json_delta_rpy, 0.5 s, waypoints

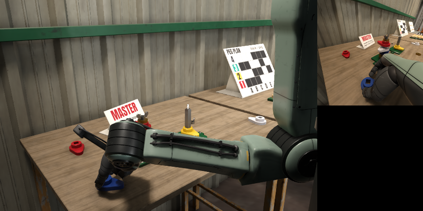R 377 278 32, 41 35 -84, 67 -74 2, 25, tips 19 26 149, 20 87 150, 8 52 89, -13 49 80. Base. Camera -238 414 427, 86 -42 -31, -44 -90 -3

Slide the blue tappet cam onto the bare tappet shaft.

{"arm": {"position": {"x": 1.8, "y": 1.8, "z": -4.3}, "rotation": {"roll": 0.2, "pitch": -0.1, "yaw": 0.0}, "grip": 0.17, "thumb": {"thumb_x": -0.1, "thumb_y": 4.2, "thumb_z": -0.1}, "index": {"index_x": 0.2, "index_y": -5.5, "index_z": 0.0}, "middle": {"middle_x": -1.0, "middle_y": 0.0, "middle_z": 0.1}, "ring": {"ring_x": 0.0, "ring_y": -1.0, "ring_z": 0.1}}, "base": {"forward": 0.1, "left": 0.0, "turn_left": 0.0}}
